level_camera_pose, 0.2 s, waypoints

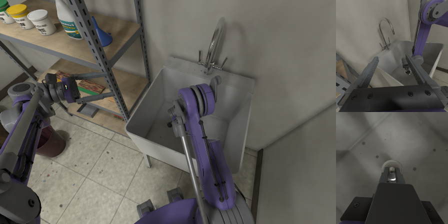R 139 925 474, 41 90 14, 30 1 -95, 19. L -225 439 396, 89 21 41, 37 19 -91, 80. Camera 1000, 0 85 53, 100 0 0
R535731369541590514530501405019 L444610349589521541537519409080

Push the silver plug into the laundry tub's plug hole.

R535734368541590513530500405000
